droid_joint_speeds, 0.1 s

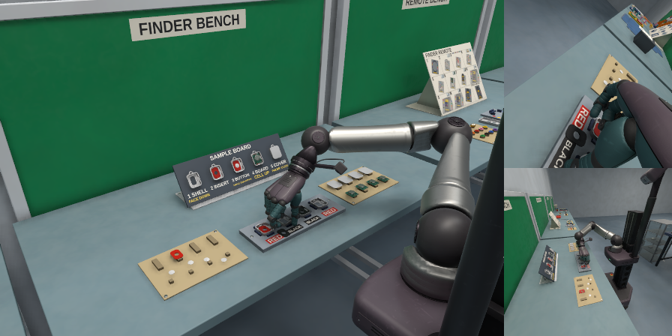R joints 60 76 96 113 -39 59 -54, 399 132 34, -3 15 -99, -14 98 15, 41, tips 16 1 125, 17 70 106, 6 44 73, -10 40 65, -21 39 58. Torso joints 525. Base. Camera -222 682 625, 72 -53 -46, -60 -80 -1

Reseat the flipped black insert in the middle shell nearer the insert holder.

[-0.05, -0.18, -0.06, 0.03, -0.07, -0.04, 0.16, 0.76, 0.002, 0.040, 0.007, 0.000, 0.000, 0.000, 0.000, 0.001, -0.017, 0.000, 0.000, -0.017, 0.005, 0.000, -0.016, -0.001, 0.000, 0.000, 0.00]
